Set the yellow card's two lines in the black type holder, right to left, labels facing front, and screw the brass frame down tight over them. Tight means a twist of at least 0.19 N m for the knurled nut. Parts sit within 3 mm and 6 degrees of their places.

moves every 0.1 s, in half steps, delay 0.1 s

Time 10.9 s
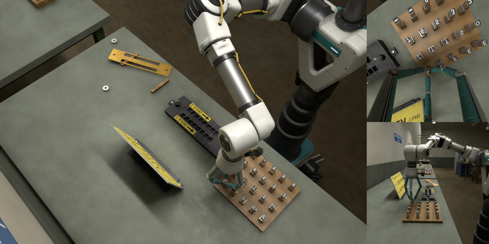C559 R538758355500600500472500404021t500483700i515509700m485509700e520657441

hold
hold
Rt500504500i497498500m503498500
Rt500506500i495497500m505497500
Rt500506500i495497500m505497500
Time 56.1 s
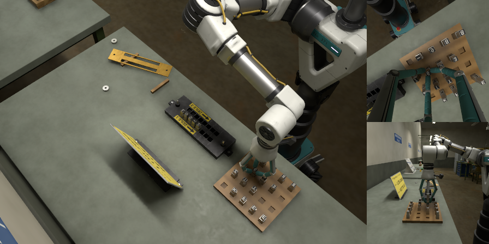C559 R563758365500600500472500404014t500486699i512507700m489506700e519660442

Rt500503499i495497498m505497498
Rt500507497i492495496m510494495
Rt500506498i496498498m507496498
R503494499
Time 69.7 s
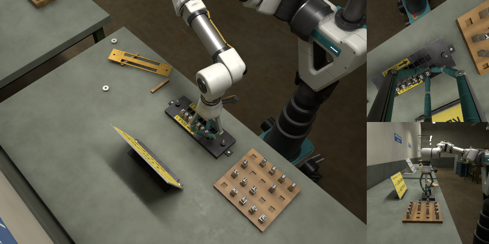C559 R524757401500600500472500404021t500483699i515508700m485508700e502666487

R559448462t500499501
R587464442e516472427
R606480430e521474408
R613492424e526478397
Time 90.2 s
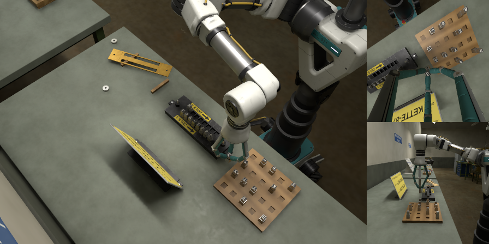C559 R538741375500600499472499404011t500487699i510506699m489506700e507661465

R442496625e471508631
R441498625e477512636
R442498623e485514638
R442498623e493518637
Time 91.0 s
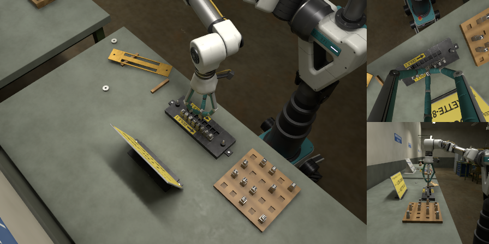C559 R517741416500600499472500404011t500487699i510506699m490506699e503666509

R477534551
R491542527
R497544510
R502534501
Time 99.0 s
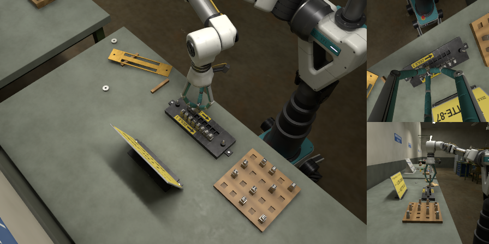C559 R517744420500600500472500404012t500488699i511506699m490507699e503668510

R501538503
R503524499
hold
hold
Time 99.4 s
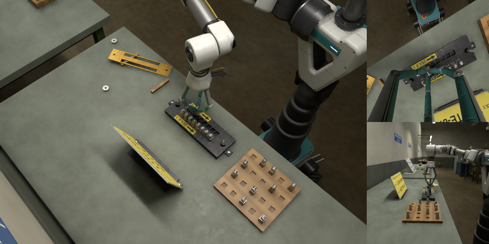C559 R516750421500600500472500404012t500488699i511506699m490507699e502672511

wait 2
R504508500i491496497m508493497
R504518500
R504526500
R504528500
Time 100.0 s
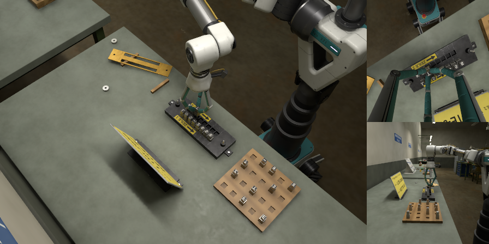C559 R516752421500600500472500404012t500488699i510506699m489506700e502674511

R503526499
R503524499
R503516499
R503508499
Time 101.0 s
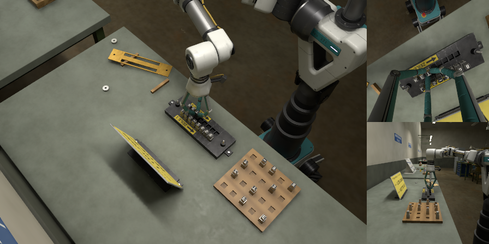C559 R516758421500600500472500404012t500488699i511506699m489506700e502676511

Rt500499500i501501500m499500500
Rt500498500i502501500m498501500
Rt500498500i502501500m498501500
Rt500497500i502501500m497501500
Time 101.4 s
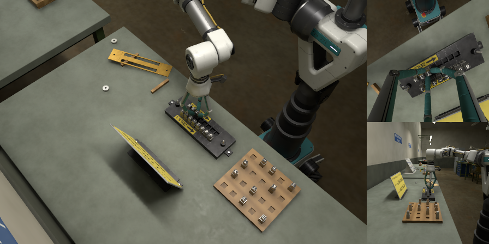C559 R516758421500600500472500404017t500485699i513508699m486508700e502676511

Rm498501500
R503494499
R503478499
R505460494
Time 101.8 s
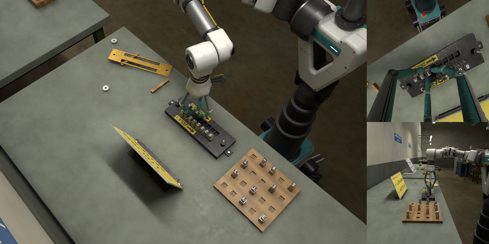C559 R517758421500600500472500404021t500483699i514508699m485508700e502676511

R520448472e502468479
R537448443i501500500e498462441
R557464412e494466408
R568480393e495474384
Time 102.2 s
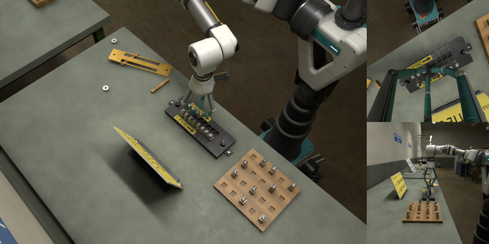C559 R520750416500600500472500404021t500483699i514508699m485508700e502672507

R573492384e499480375
R574496383
R576498383
R575500385
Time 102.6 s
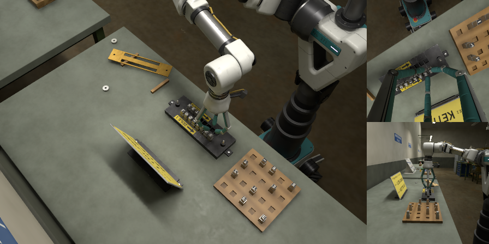C559 R532749395500600501472501404022t500483699i515508699m485508700e502667480

R575498385
R575498385e534496376
R575496383e541496382
R574498382e548500381
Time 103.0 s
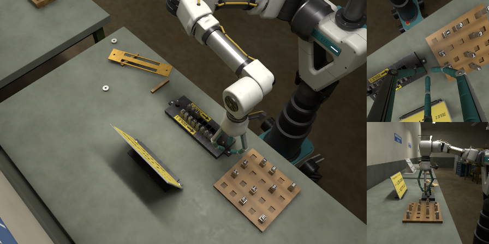C559 R544749376500600501472501404022t500483699i515508699m485508700e508666459

R573498384e552506385
R571500388e556510392
R566508399e555514402
R558518415e547516418
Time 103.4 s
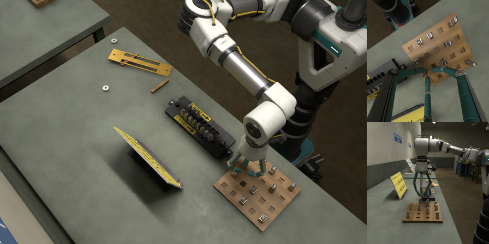C559 R554749360500600501472501404022t500483699i515508699m485508700e515666444

R541530440
R524540465
R510540485
R504536496
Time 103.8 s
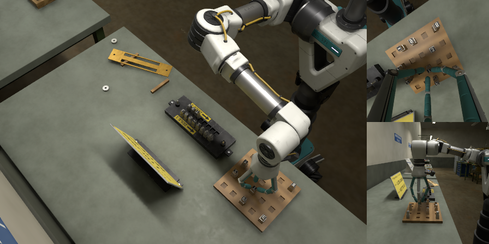C559 R561755350500600501472501404022t500483699i515508699m485508700e522671432

R503524499
hold
hold
hold
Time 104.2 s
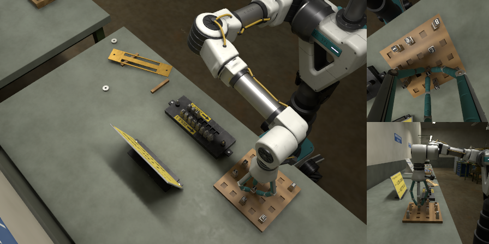C559 R561758349500600500472500404022t500483699i515508699m485508700e522672432

hold
Rt500505500i496498500m505498500
hold
Rt500505500i496498500m505497500
Rt500499500i496498500m501499500
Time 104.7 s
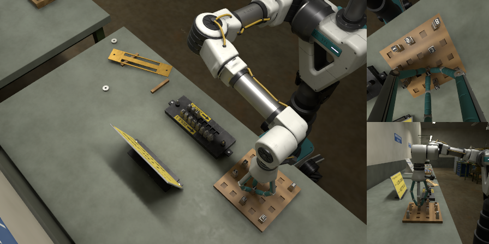C559 R561758350500600500472500404014t500487700i512507700m488507700e522672432

Rt500503499i495497498m505497498
Rt500508497i491495496m510494496
R503488499
R504468500i493496497
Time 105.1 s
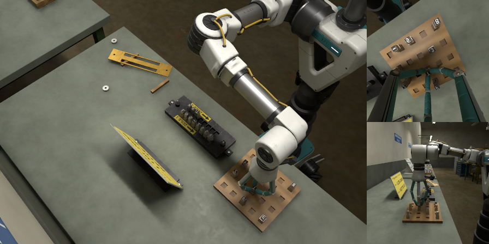C559 R561758350500600500472500404012t500488699i510506699m489506700e522672432

R502438501t500505499i495497498m508495497
R499408506t500504499i496498498m506496497e504452515
R486404529i495497498m507495497
R465422563t500505498i494497498
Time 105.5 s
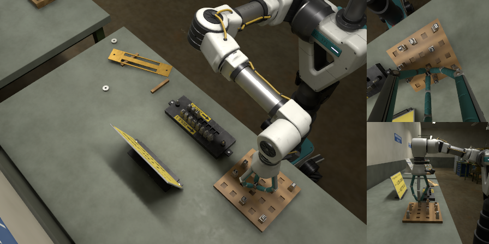C559 R560746351500600500472500404012t500488699i511506699m489507699e522666434

R447452594t500506498i493496498m508494497
R435476613
R432490620t500506498i492496497e439496619
R431496622e444498626
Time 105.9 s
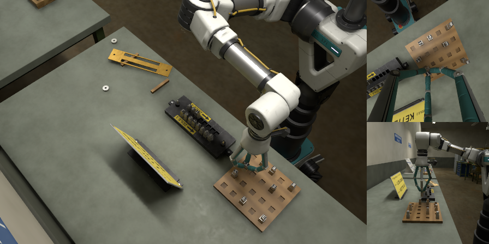C559 R552740365500600500472500404012t500488699i511506699m489507699e515663446

R431498622e451500630
R432498620e458508631
R433498618e465510634
R433498618e473512636
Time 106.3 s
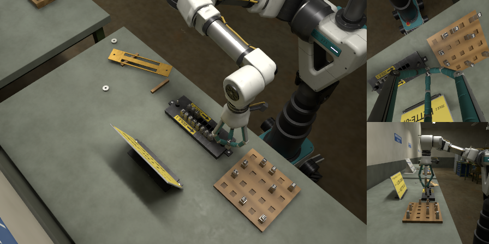C559 R538740387500600499472499404012t500488699i510506699m489507699e505663473

R433498618e481516633
R433498618e488518637
R435504613e494524633
R441510600e500528618
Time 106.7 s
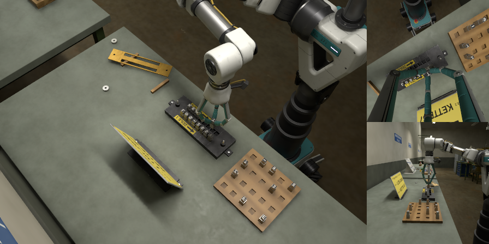C559 R526741407500600499472500404012t500488699i510506699m489507699e502666495

R457524579e502528590
R473536549
R489544526
R498544508
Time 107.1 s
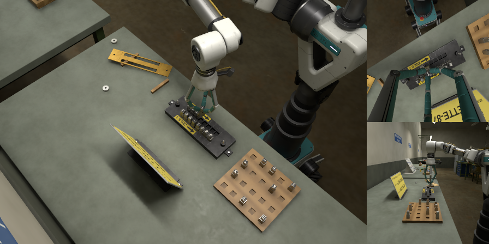C559 R520746418500600500472500404012t500488699i510506699m489506699e502670507

R502532501
R503518499
hold
hold
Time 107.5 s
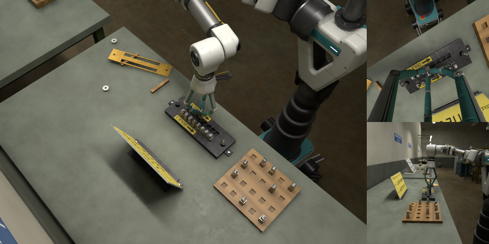C559 R520750418500600500472500404012t500488699i510506699m489506699e502672507

hold
R504508497m508493496
R504516497
R504526497
R503528499
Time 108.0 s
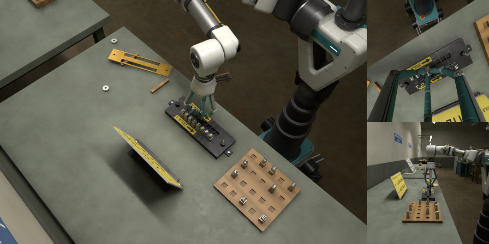C559 R520752418500600500472500404012t500488699i510506699m489506699e501673507

R504528500
R503524499
R503516499
hold
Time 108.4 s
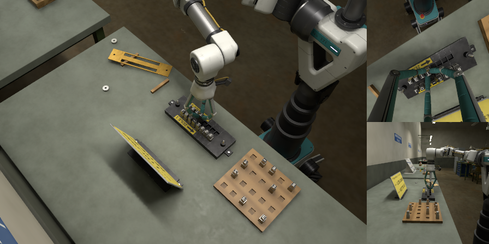C559 R520757418500600500472500404012t500488699i510506699m489506699e501676506

hold
hold
Rt500505499i495497499m506495498
Rt500502499i498499499m502498499
Rt500499500i501500500m499500500
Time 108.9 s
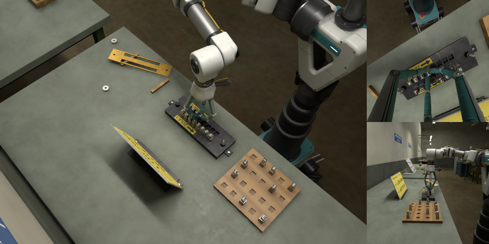C559 R520758418500600500472500404012t500488699i510506699m489506699e501677506

Rt500499500i501501500m499501500
Rt500498500i502501500m499501500
Rt500498500i502501500m498501500
Rt500498500
Ri501501500
R504494500t500499500i501501500
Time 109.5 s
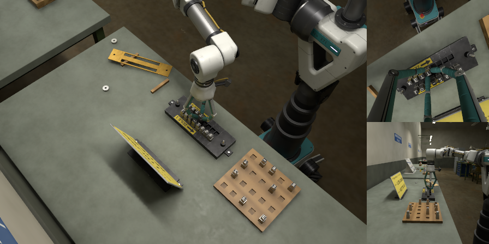C559 R520758418500600500472500404018t500484699i513507699m486508699e501677506

R503478499
R506458492
R520448465m499501500e502470470
R535450433i501500500e500462433
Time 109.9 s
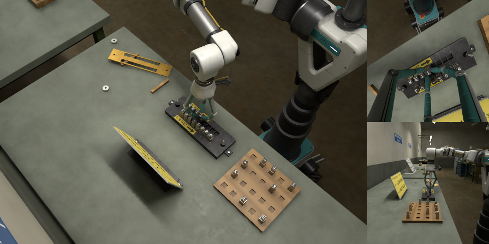C559 R520755417500600500472500404020t500483699i514508699m486508699e501675506

R551464400t500499500
R561480381
R567492373
R568498371
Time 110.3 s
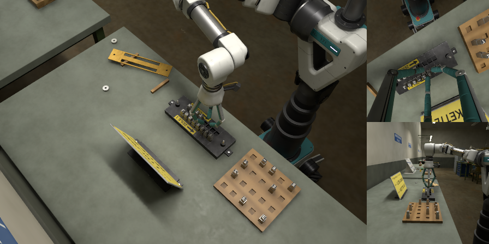C559 R528749402500600501472501404022t500482699i515508699m485508700e501669485

R567498373e523492368
R567498373
R567498373
R567498373
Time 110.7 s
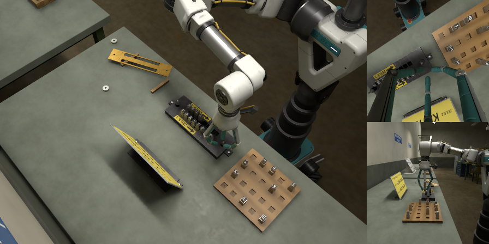C559 R537749383500600501472501404022t500482699i515508699m485509700e504668467

R566498372
R566498372e559506380
R567498373e567508383
R567498373e574510387
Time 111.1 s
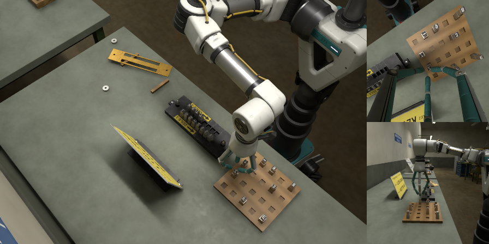C559 R548749362500600501472501404022t500482699i515508699m485509700e513669446

R567498373e584510390
R566500376
R560504387
R553516401
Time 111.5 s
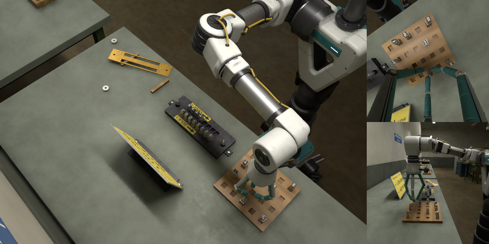C559 R558749341501600501472501404022t500482699i515508699m485509700e527670427

R537530429
R522540455
R512542479
R505538494
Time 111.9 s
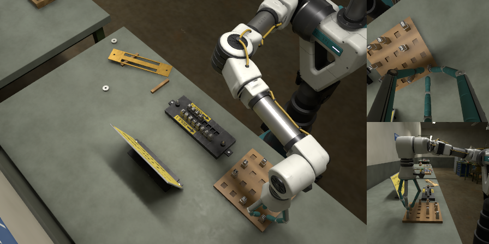C559 R565753327500600501472501404022t500482699i515508699m485509700e539675415

R503526499
hold
hold
hold
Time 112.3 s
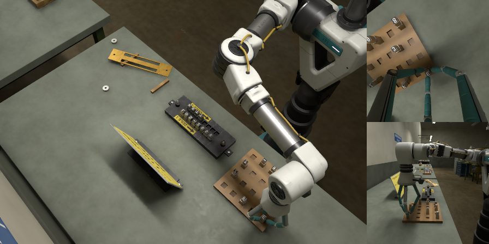C559 R566758326500600501472501404022t500482699i515508699m485509700e539678414

hold
R501498503
R500498504
hold
hold
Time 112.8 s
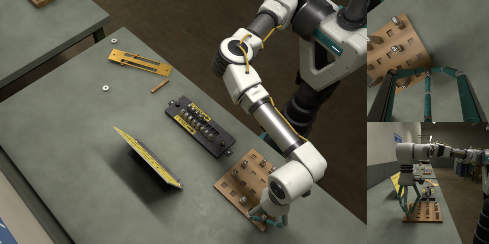C559 R566758327500600500472500404022t500482699i515508699m485509700e539678414

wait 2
Rt500504500i496498500m504498500
hold
Rt500504500i496498500m504498500
Rt500504500i496498500m505498500
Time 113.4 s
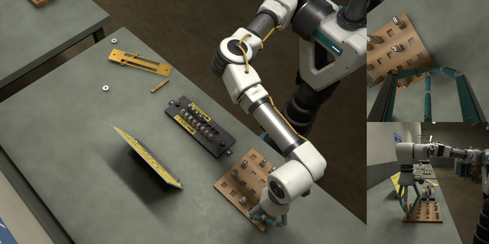C559 R566758327500600500472500404016t500486699i512507699m488507700e539678414

Rt500505500i500501500m501500500
Rt500502499i496498498m504498498
R502498501t500505498i490494496m509494496
Rm510493496
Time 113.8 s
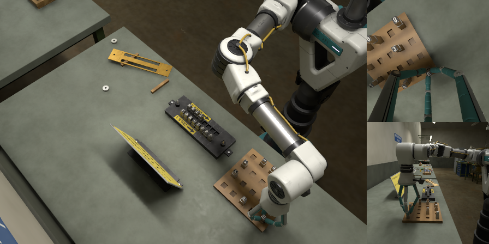C559 R566758327500600500472500404013t500488699i512507699m489507700e539678414

R502486501t500506498i491495497m509494497
R502468501i492496497
R501440503i492497497
R499414506
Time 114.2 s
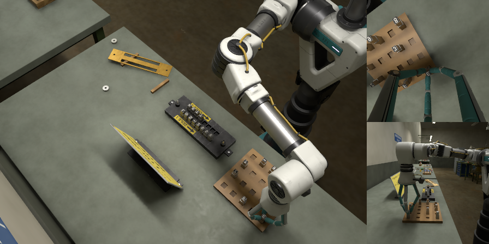C559 R566756327500600500472500404012t500488699i511505699m489506700e539677415

R489406526
R475422559e453452550
R458448593
R448472615
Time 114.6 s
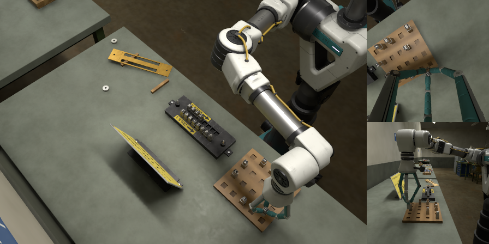C559 R564744330500600500472500404012t500488699i511506699m489506700e536671418

R443488624
R443496624e416490608
R443498624e423492611
R443498624e432488616
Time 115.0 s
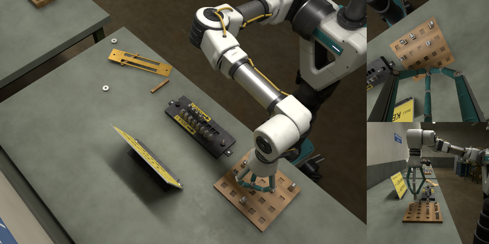C559 R554740351500600499472499404012t500488699i511506699m489506700e518667439

R443498624
R444498622
R445498620
R447498621
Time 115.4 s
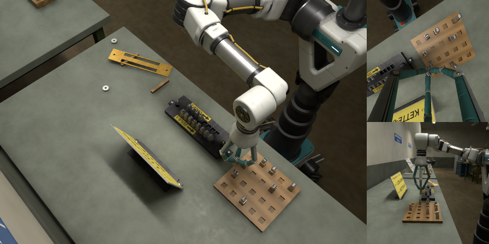C559 R545741369500600499472499404012t500488699i511506699m489506700e510666454

R447498621
R446498623e471508631
R445498620e479508632
R446498618e487506634
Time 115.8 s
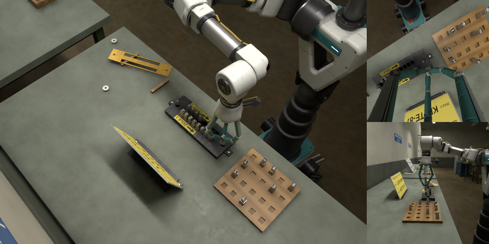C559 R534741392500600500472500404012t500488699i511506699m489506700e502667481

R450504611
R456512599
R467524575
R481538547
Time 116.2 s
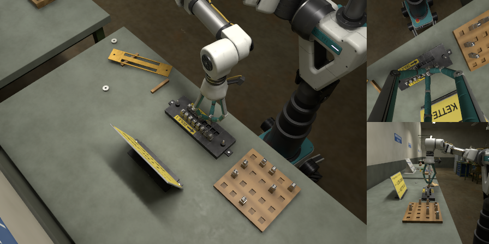C559 R526741408500600499472499404012t500488699i511506699m489506700e501669496

R494544521
R499542506
R503532499
R503518499
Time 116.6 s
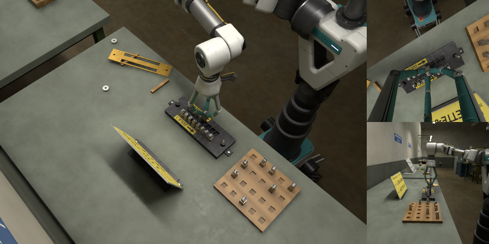C559 R523749414500600500472500404012t500488699i511506699m489506700e501674503

hold
hold
hold
R503506499
R504516497
